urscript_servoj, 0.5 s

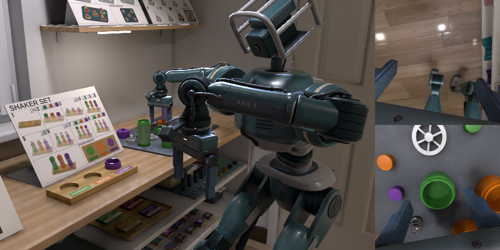R joints 87 135 -91 101 92 -86 -70, 80 -648 74, 0 0 -100, 58 -81 0, 73. L joints 107 41 -93 88 102 -98 48, 502 212 199, 0 0 -100, 0 -100 0, 110. Torso joints 276. Base. Camera 953 837 558, -55 -79 -28, -82 57 1
servoj([1.5120, 2.3583, -1.5945, 1.7552, 1.6010, -1.4988, -1.2276]) # right
rq_move(85) # right
servoj([1.8643, 0.7157, -1.6314, 1.5358, 1.7881, -1.7102, 0.8292]) # left
rq_move(0) # left
set_torso([0.276])
set_base([0.000, 0.000, 0.0000])

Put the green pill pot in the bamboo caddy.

servoj([1.5477, 2.3505, -1.6959, 1.7509, 1.5584, -1.4291, -1.2226]) # right
servoj([1.8663, 0.7151, -1.6305, 1.5341, 1.7895, -1.7126, 0.8285]) # left
set_torso([0.275])
set_base([0.000, 0.000, -0.0002])
